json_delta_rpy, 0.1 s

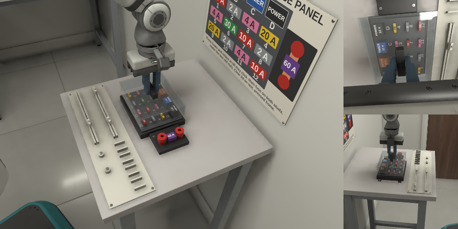R 559 -156 90, 0 0 -100, -95 32 0, 15. Camera 153 -598 626, 51 46 -73, 70 -71 5

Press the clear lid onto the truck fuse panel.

{"arm": {"grip": 0.06}}
